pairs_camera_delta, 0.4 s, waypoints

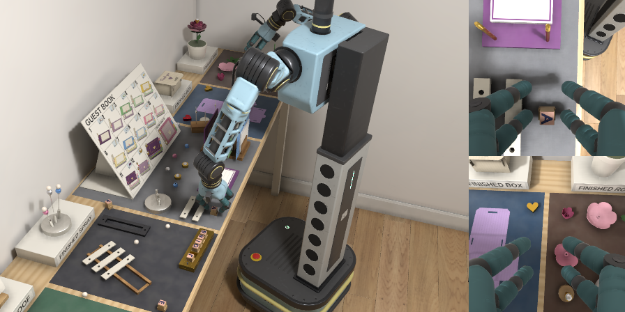R 71 -446 2210, -59 56 57, 23 -56 79, 33, tips 19 -24 131, 19 24 131, -19 24 131, -19 -24 131. L -59 147 1678, 6 55 83, 96 19 -19, 31, tips 19 23 131, 19 -24 131, -19 -24 131, -19 24 131. Base. Camera 1147, 4 -80 -59

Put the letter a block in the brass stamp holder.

R: position x=+0 y=+0 z=+0 grip=-1 thumb thumb_x=+0 thumb_y=+0 thumb_z=+0 index index_x=+0 index_y=+0 index_z=+0 middle middle_x=+0 middle_y=+0 middle_z=+0 ring ring_x=+0 ring_y=+0 ring_z=+0 | L: position x=+0 y=+0 z=+0 grip=-16 thumb thumb_x=+0 thumb_y=-9 thumb_z=+0 index index_x=+0 index_y=+8 index_z=+0 middle middle_x=+0 middle_y=+9 middle_z=+0 ring ring_x=+0 ring_y=-10 ring_z=+0 | base forward=+0 left=+0 turn_left=+0.0
